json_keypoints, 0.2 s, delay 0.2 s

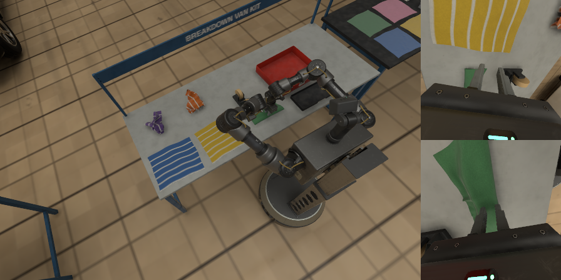R 499 14 47, 0 0 -100, -100 -1 0, 20. L 514 207 146, 37 1 -93, 93 1 37, 28. Base. Camera -134 696 1407, 43 -15 -89, -48 -87 -9
{"right": {"points": [498.7, 13.9, 166.5, 519.0, 13.9, 46.6, 479.4, 13.3, 46.4]}, "left": {"points": [469.5, 206.2, 256.9, 536.7, 207.1, 154.6, 492.1, 206.7, 136.6]}, "base": [0.0, 0.0, 0.000]}

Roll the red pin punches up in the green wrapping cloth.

{"right": {"points": [499.0, 13.9, 166.5, 547.8, 14.4, 46.7, 451.4, 13.0, 46.2]}, "left": {"points": [469.5, 206.1, 256.9, 536.7, 207.0, 154.6, 492.1, 206.7, 136.6]}}
